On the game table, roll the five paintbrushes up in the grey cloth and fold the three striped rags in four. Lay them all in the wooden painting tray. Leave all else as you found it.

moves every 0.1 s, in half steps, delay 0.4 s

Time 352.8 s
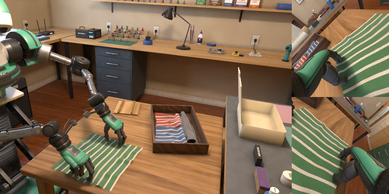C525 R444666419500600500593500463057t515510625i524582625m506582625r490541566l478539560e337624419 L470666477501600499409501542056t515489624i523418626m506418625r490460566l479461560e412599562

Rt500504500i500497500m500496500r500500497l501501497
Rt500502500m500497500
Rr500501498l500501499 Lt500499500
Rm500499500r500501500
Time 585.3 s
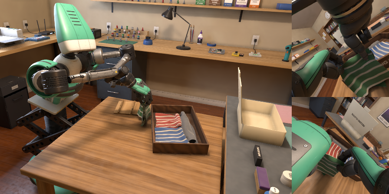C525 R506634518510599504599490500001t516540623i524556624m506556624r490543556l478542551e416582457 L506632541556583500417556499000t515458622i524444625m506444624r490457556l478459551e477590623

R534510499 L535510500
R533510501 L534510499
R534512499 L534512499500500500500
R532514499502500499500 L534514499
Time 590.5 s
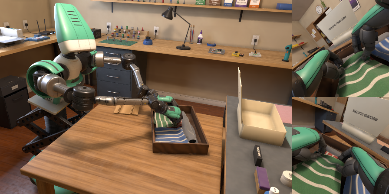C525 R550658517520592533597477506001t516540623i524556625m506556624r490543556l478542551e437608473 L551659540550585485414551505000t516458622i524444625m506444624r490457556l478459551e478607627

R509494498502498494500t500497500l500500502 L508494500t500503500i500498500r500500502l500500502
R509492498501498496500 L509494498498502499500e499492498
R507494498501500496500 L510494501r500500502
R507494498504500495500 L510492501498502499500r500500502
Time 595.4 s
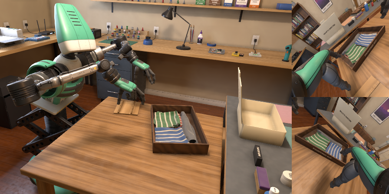C525 R489619492511599504599489496096t515488623i524604625m507606626r490541566l479539559e389589445 L506619564516598491410518540096t515512623i524398626m506394626r490460566l479461560e462583663

hold
hold
hold
hold
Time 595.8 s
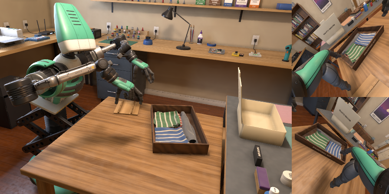C525 R486618491511599502599489495096t515488623i524604625m507606626r490541566l479539559e387589444 L504618565515598491411518541096t515512623i524398626m506394626r490460566l479461560e461582664

R498498499
hold
hold
hold
R500500500
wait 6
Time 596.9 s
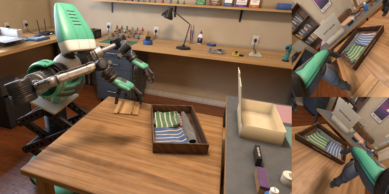C525 R486618491511599502599490495096t515488623i524604625m507606626r490541566l479539559e387589444 L504618565515598491411518541096t515512623i524398626m506394626r490460566l479461560e461582664

hold
hold
hold
hold
Li500496499
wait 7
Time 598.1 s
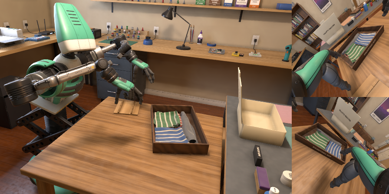C525 R486618491511599502599490495096t515488623i524604625m507606626r490541566l479539559e387589444 L504618565515598491411518541096t515512623i524394624m506394626r490460566l479461560e461582664

hold
hold
hold
hold
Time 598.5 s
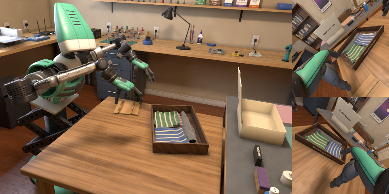C525 R486618491511599502599490495096t515488623i524604625m507606626r490541566l479539559e387589444 L504618565515598491411518541096t515512623i524394624m506394626r490460566l479461560e461582664

hold
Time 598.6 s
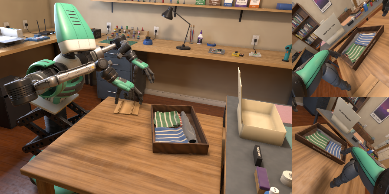C525 R486618491511599502599490495096t515488623i524604625m507606626r490541566l479539559e387589444 L504618565515598491411518541096t515512623i524394624m506394626r490460566l479461560e461582664

hold
hold
hold
hold
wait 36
done
